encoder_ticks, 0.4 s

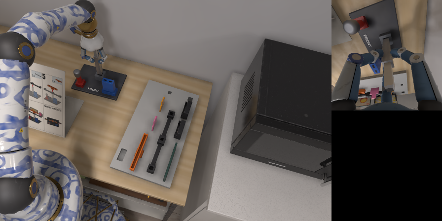R joints -21 56 -30 65 28 64 37, 658 65 150, 3 1 -100, 70 -71 2, 20, tips 0 -17 147, 16 8 147, -17 9 146. Torso joints 585. Base. Camera 10 -351 1018, 49 6 -87, 27 -96 8
1806,2687,1710,2785,2362,2774,2466,20,0,-17,147,16,8,147,-17,9,146,585,0,0,2048

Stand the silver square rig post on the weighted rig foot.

1808,2699,1715,2789,2364,2758,2464,5,0,-8,143,9,2,143,-10,3,142,585,0,0,2048
